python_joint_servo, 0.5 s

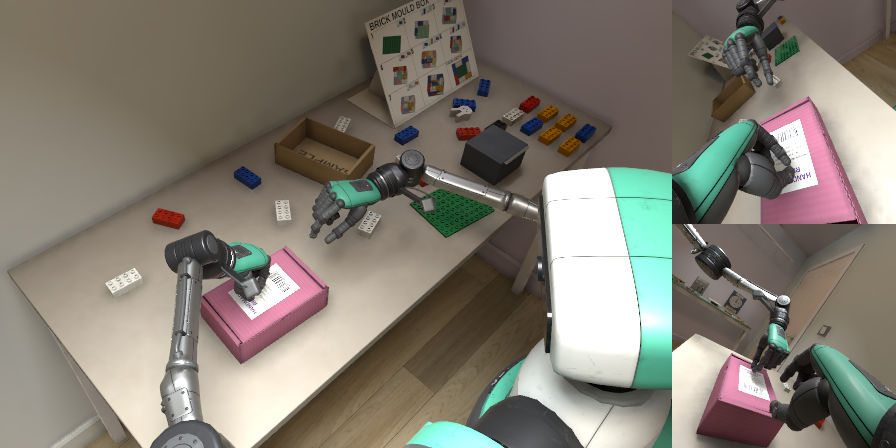R joints 50 44 -45 81 132 -54 -76, 558 -94 136, 12 67 -74, 22 70 67, 16, tips 15 25 124, 15 69 125, 7 43 74, -10 40 66, -21 39 60. L joints 78 33 -73 74 99 -66 -47, 570 71 88, -1 1 -100, -16 99 2, 0, tips 16 -39 123, 17 -55 124, 7 -44 71, -10 -40 63, -21 -39 57. Torso joints 242. Base. Camera 46 431 945, 46 -51 -73, -70 -71 5
right.servo_j([0.872, 0.767, -0.778, 1.422, 2.309, -0.947, -1.321])
right.gripper.move(0.016)
right.move_thumb(0.015, 0.025, 0.124)
right.move_index(0.015, 0.069, 0.125)
right.move_middle(0.007, 0.043, 0.074)
right.move_ring(-0.010, 0.040, 0.066)
right.move_little(-0.021, 0.039, 0.060)
left.servo_j([1.368, 0.570, -1.277, 1.288, 1.730, -1.150, -0.828])
left.gripper.move(0.000)
left.move_thumb(0.016, -0.039, 0.123)
left.move_index(0.017, -0.055, 0.124)
left.move_middle(0.007, -0.044, 0.071)
left.move_ring(-0.010, -0.040, 0.063)
left.move_little(-0.021, -0.039, 0.057)
torso.move(0.242)
base.move(0.000, 0.000, 0.000)

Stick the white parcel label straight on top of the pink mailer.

right.servo_j([0.898, 0.880, -0.816, 1.560, 2.210, -0.864, -1.212])
right.gripper.move(0.026)
right.move_thumb(0.015, 0.019, 0.124)
right.move_index(0.015, 0.075, 0.125)
right.move_middle(0.007, 0.043, 0.073)
left.servo_j([1.376, 0.568, -1.301, 1.286, 1.742, -1.133, -0.835])
left.gripper.move(0.006)
left.move_thumb(0.015, -0.032, 0.124)
left.move_index(0.015, -0.063, 0.126)
left.move_middle(0.007, -0.044, 0.074)
left.move_ring(-0.010, -0.040, 0.066)
left.move_little(-0.021, -0.039, 0.060)
